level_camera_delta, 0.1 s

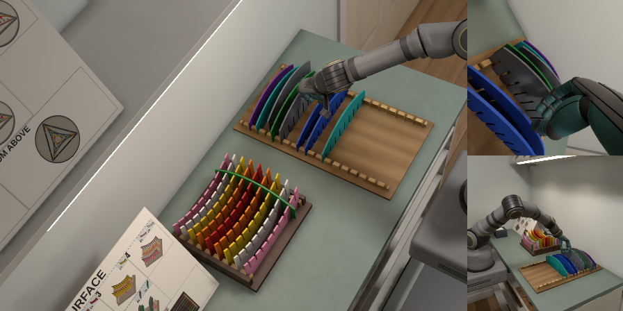R 34 1336 1047, 23 95 20, -82 8 57, 12, tips 12 27 104, 18 52 105, 4 52 105. Base. Camera 1453, -11 83 55, 99 14 0

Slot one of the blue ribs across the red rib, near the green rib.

R500525500500500500499t500500499i500500500 B500500500
